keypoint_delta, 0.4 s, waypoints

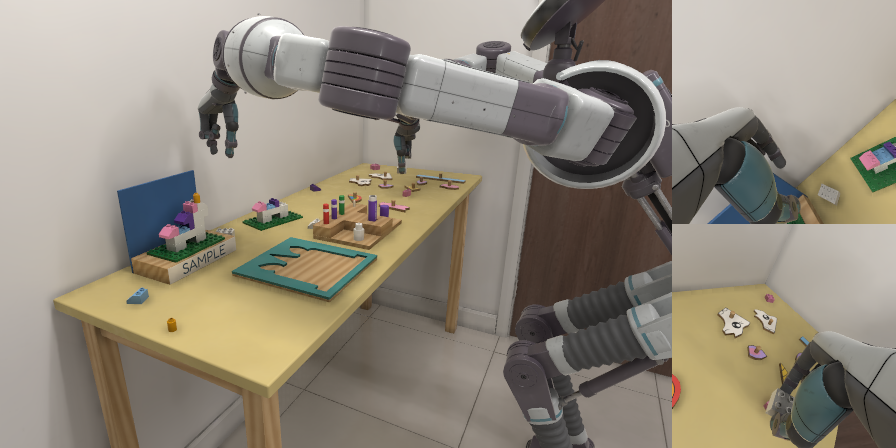R 224 344 1512, 1 100 0, 22 0 98, 13, tips 21 34 153, 23 81 155, 9 55 79. L -292 206 1129, -1 100 -1, 77 0 -64, 26, tips 21 -26 153, 22 -90 155, 9 -54 93. Base. Camera 461, 0 34 94, 100 1 0

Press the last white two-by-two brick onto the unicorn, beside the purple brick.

R406490457507499511492499486t501512497i502488496m500500500 L500500500500500500500500500t500500500i499500500m500500500 B500500500
